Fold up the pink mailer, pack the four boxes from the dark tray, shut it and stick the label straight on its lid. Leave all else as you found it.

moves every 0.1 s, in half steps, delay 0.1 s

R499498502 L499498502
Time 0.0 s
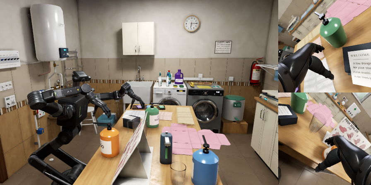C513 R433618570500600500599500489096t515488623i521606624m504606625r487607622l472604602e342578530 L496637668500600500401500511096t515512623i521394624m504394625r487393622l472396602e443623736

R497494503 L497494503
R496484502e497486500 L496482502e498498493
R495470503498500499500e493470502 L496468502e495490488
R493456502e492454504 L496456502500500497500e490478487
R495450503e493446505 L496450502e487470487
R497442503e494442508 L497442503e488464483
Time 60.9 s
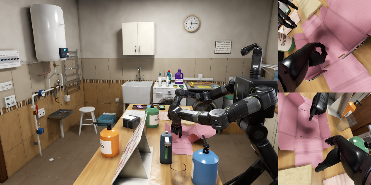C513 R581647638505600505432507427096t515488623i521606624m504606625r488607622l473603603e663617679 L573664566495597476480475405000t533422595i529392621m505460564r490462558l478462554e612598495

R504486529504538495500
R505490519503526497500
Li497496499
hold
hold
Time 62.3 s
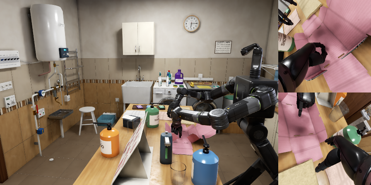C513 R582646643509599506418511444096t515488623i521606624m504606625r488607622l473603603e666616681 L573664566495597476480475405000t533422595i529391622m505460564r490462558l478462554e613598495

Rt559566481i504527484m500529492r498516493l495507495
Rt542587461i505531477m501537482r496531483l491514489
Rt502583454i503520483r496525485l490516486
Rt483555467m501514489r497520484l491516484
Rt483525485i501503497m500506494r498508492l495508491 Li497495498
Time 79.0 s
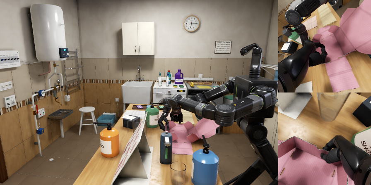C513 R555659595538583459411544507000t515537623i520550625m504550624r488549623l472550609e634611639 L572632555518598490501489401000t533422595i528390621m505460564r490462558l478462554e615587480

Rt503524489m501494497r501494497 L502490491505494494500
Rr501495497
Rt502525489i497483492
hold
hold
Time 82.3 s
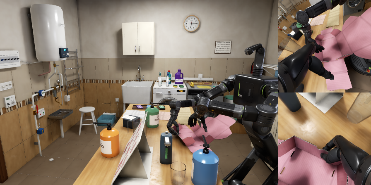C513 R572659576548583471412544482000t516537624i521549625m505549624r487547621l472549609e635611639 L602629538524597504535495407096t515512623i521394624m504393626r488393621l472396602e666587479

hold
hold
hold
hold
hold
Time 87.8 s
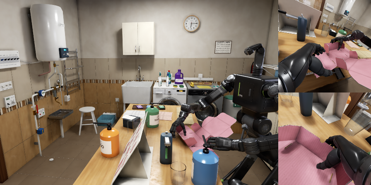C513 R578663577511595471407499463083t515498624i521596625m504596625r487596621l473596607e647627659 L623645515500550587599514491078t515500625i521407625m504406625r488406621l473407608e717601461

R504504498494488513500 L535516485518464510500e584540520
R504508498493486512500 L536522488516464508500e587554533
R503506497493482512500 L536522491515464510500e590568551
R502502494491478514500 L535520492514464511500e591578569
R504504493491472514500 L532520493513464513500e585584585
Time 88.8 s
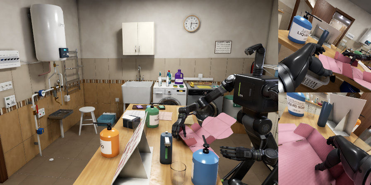C513 R579663573504592461432474431089t519492623i521596625m504596625r487596621l473596607e647626665 L636652510446525580583527548078t515500625i521407625m504406625r488406621l473407608e755629488

R506516489485460511500t493511502i501500501
R509518489485460511500t490512502
R509522492484462510500t488514502
R511526493484462510500t486515501
R512530495482464509500t489511502i500498500m500498500r500495500l500497501
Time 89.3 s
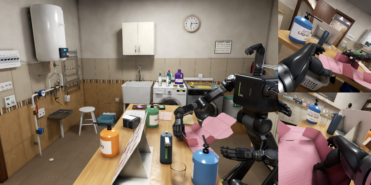C513 R581662571513588455458464417089t525492624i521596626m504596625r487596621l473596607e644624660 L636653510445525580583527549078t515500625i521407625m504406625r488406621l473407608e756631490

R512532495484468507500t490513502i500496500m500497500
R509532492486478507500t489514502i500495500r500501500l499502499
R508534494489488507500t488511502
Rt486509501i500499500m500501500
R509532492t485507501i500501500
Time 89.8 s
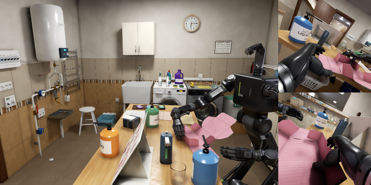C513 R582662571520586453475458413082t530496624i521592625m504593625r487596621l473593608e641622653 L636653510445525580583527549078t515500625i521407625m504406625r488406621l473407608e756631490

Rt485505501i500502500
hold
Rt485504501i501501500m500501500
L494500498
Rt485504501i501501500 L491502495
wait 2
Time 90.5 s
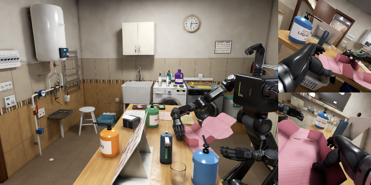C513 R583662571520586453475458413085t530495623i521594625m504595625r487596621l473594607e641622653 L636653510445525580583527549078t515500625i521407625m504406625r488406621l473407608e755631490

hold
R508532494492498504500 L506526505511490499500e516530550
R508532494492496504500 L518552510524480499500e526556601
L524572515530474501500e522570643
R509532492492496504500t485504501 L521574515529474506500e504560643
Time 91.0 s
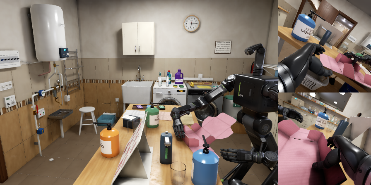C513 R583662571520586453476458413085t530495623i521595625m504595625r487596621l473594607e641622652 L637658510440519578580523556078t515500625i521407625m504406625r488406621l473407608e758636499

R509532492492496504500 L513586519527476512500
R509532492492494504500 L504590524524480518500
L486566533517486514500
L471536538509492508500
L457508537
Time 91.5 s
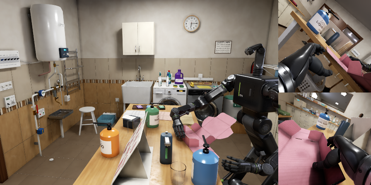C513 R583662571522586453478457412084t530496623i521595625m504595625r487596621l473594607e640621651 L640675515427498568567517573078t515500625i521407625m504406625r488406621l473407608e751649530

L451494537499500502500
L459474531493502502500
L475458524486504504500
L487442515478506505500e520494482
L491434514471506507500e522492474
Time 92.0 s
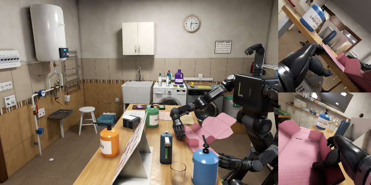C513 R583662571522586453479457412084t530496623i521595625m504595625r487596621l473594607e640621651 L630672524426496567565521573078t515500625i521406625m504406625r488406621l473407608e746651535

L492434516468508510500
L491442524465508510500
L489458530464508512500i501501501
L488478534463506514500
L487494541465506515500
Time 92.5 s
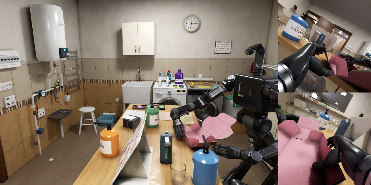C513 R583662571522586453478457412085t530496623i520595625m504595625r487596621l473594607e640621651 L629659530430510571567545560079t515500625i520406625m504406625r488406621l473407608e749649530

L486504548467502515500i501502500
L489504558482492516500i501502500
L491500565494486516500e491500583
L490484554500496510500e497500539
L483468533497512503500i501502500e496502473
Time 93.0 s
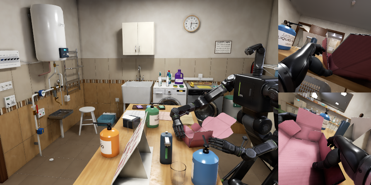C513 R583662571522586453479458412085t530496623i520595625m504595625r487596621l473594607e640621651 L627658543426515566557565550078t515500625i521406625m504406625r488406621l473407608e746651543

L474456512493526499500i501502500e485506418
L466452503491534498500
L454454499490536497500
L450460498488530495500t502497500
L463476498491518498500
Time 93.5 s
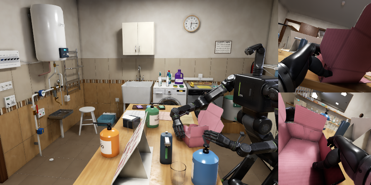C513 R583662571522586453479457412084t530496623i521596625m504595625r487596621l473594607e640621651 L622649548438518577564567536080t514502624i522408625m504406625r488406621l473407608e740651525

L483492499496508499500t501495500i500499500
hold
Lt500495501i499499500
hold
L494500498504504498500t499496501
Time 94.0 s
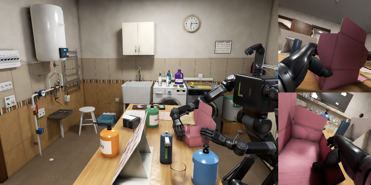C513 R583662571522586453479457412084t530496623i521595625m504595625r487596621l473594607e641621651 L618645549448522582569568525079t516501624i522407625m504406625r488406621l473407608e734650517

L490504497510514498500t499496501
L487506500504524495500
L488508508489526494500t499496500
L489508514474526494500t499496500
L488510518467528496500e457470426
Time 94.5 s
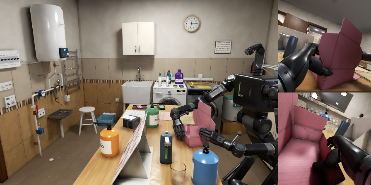C513 R583662571522586453479457412084t530496623i521595625m504595625r487596621l473594607e640621651 L617646549459523589573566517078t516499625i521407625m504406625r488406621l473407608e729649511

L488516518467528499500m500501500e450470435
L489524522469530500500t496499500e447474451
L493530518469530503500
L497528510468530505500t495499500
L503520500466530506500t495499500r499503501
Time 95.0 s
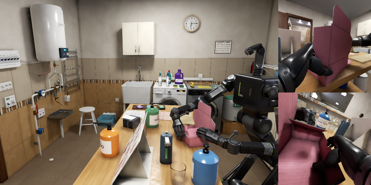C513 R583662571522586453479457412085t530496623i521595625m504595625r487596621l473594607e640621651 L616650554480546587573566482076t517498625i521407625m504407625r488404621l473407608e717643497

L509512489467528509500t494500500l500499500
L510508485467526512500r500505501
L501506486467524515500l500499500
L485508493468522517500t498500499r500507501l500499500
L467514499469522519500t502501500r500507501
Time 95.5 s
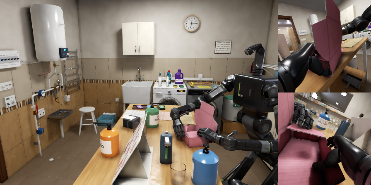C513 R583662571522586453479457412084t530496623i521595625m504595625r487596621l473594607e641621651 L618654552493567574559562449077t512498625i521407625m504406625r487403621l473406607e709637490

L457518506469522516500t503501500
L451516512470524511500t503501500
L461512509476520507500
L476508507487512503500r499502500
hold
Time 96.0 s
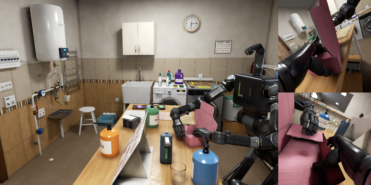C513 R583662571522586453479457412084t530496623i521595625m504595625r487596621l473594607e641621651 L611657552495582557540554426078t514499624i521407625m504407625r488408622l473407608e693632491

L497502497r499501500
Lr499500500
L497502497498500499500r499500500
L497508495491508492500r499500500
L497516487482514488500r499500500
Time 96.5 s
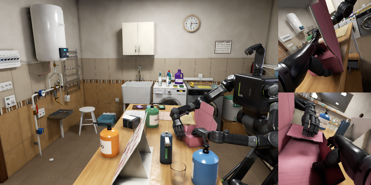C513 R583662571522586453479457412084t530496623i521595625m504595625r487596621l473594607e641621651 L609658553496584554537551423078t515499624i521407625m504407625r488408622l473407608e692631492

L498516483477518484500r499500500
L500514482474520481500
L500508484472520480500
L500504487472520480500
L499502492475518480500r501502501
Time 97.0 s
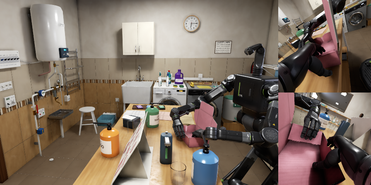C513 R583662571522586453479457412085t530496623i521595625m504595625r487596621l473594607e641621651 L610661549514592537530531410078t515499624i521407625m504406625r486405621l473407608e682625492

L498502496474518478500
L500506500474516478500
L500508503477514481500r501503501
L502508501485510487500
Lr501503500
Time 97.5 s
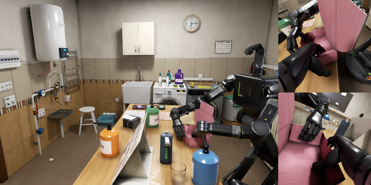C513 R583662571522586453479457412084t530496623i521595625m504595625r487596621l473594607e641621651 L611661547533593515521509403078t515499624i521407625m504406625r487405622l473407608e670618497

R509532492493500505500
hold
hold
Lt503484500i500514500m500512500r500499500l496500500
Lt504472501i501513501m499510502l495502501
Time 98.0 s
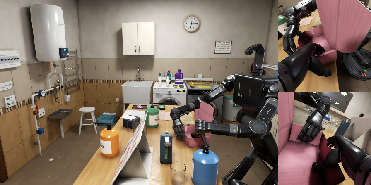C513 R583662571521586454479458412084t531496623i521596625m504595625r487596621l473594607e641621651 L612662547536593510518503402078t515499624i521407625m504407625r488406622l473407608e668617498

Lt503475501i502515500m500504500r500504500
Lt502478500i503515499m500512500r499515500
Lt502479497i503515498m499508501r497512501
Lt502483497i502515498m500514497r497515499
Li500514497m500514496r499514498
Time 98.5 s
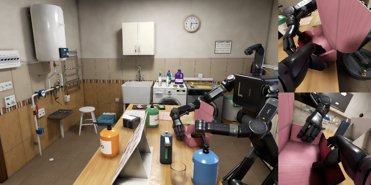C513 R583662571521586453478458412084t531496623i521596625m504595625r487596621l473594607e641621651 L612662548536593510518503402028t519466625i525425625m504420626r487417622l468410609e668617498

Lt501486496i498514497m501514496r501514497
Lt501482493m501513495r502513497
Lt500478492i497511497m501513495r502513496
Lt500476491m500513494r501513496
Lt499474489m500513494r501513495
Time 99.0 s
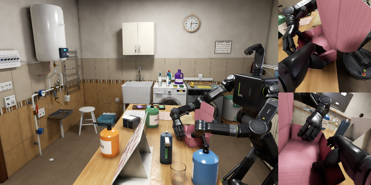C513 R583662571522586454479458412084t531496623i521596625m504595625r487596621l473594607e641621651 L612662547537593509518503402013t519461624i525434624m504432623r486432620l468410609e668617498

Lt498476489m500512493r501512494
L495500503503498497500
L493502502503498487500
L490504502504500480500t495494496
L490508502503500477500t494493496
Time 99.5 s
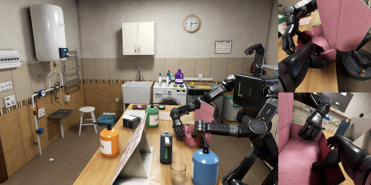C513 R583662571521586454479458412085t530496623i521595625m504595625r487596621l473594607e641621651 L612662547540591510517503402004t517458624i523438623m503439620r486439617l468410609e667617499

L492512501504498480500t494492495i499506498
L493516496503498484500t494486494i499506498
L495520493501498486500t495480492i499507497m501507496
L495524493501498486500t495479492i499507497m501508495r501507496
L495526493501496483500
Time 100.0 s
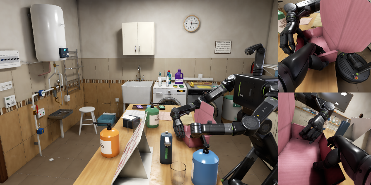C513 R583662571521586453479458412084t529497623i520596625m504595625r487596621l473594607e641621651 L612662548550586512516504401005t515463624i522443622m503444618r487444615l468410609e662614506

hold
hold
L496526492
hold
hold
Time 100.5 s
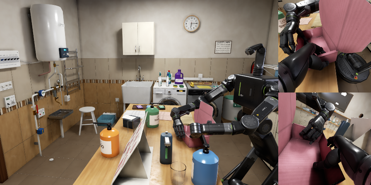C513 R583662571521586453479458412084t529497623i520596625m504595625r487596621l473594607e640621651 L612662548550586512516504401004t516464624i522444621m504444617r486445614l468410609e661614507

Lt496486495i499504498m501505497r501504498
Lt499497499i500501499m500501499r500501500l500499500
Lt500501500i500499500m500499500r500499500
Lt499501500i500498500m499498500r500498500l500498499
R505532491 Lt499501500i500497501r500498500l500498499
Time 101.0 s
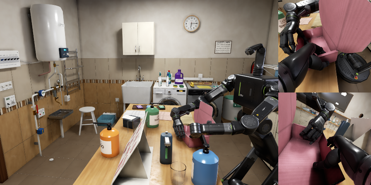C513 R583662571521586453479458412084t529497623i521596625m504595625r487596621l473594607e640621651 L611662548550586512516504401006t516465625i522444621m504444617r486445615l468410609e661614507

Lt499501500i500497501m500497501r499497500l500497499
Lt499507499i500492502m500492503r499492503l501495498
Lt499511499i500491503m500490506r500491505l503498499
Lt499509499i499492503m500491506r501492505l502500500
Lt499504500l502501500
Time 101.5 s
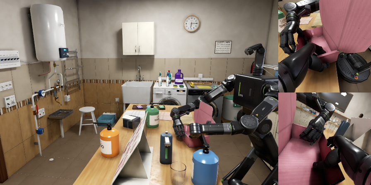C513 R583662571521586453479457412084t529497623i521596625m504595625r487596621l473594607e641621651 L611663548550586511516504401022t516473624i522435623m503436620r486436617l469406608e661614507

Li499498501m501498502r501497502l502501500
L503518490500496487500t500499500r501497502l502502501
L503512490499496494500l501503501
L503496490498498506500m500499500l501504501
L503478490499498517500l500502500e528504453
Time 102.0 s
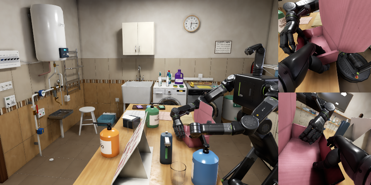C513 R583662571521586453479457412084t530497623i521596625m504595625r487596621l473594607e641621651 L611663548549587511516503401031t515476624i521431625m504431625r487430622l472409609e662614506

Rt486500501 L501462493497498529500l500501500
Rt484501501i500501500 L498456496496498533500l500502500
Rt482502501 L493452499496498536500l500504500
Rt480502501 L488448495495498537500l500507500
Rt477503501 L485442487493502533500l500506500
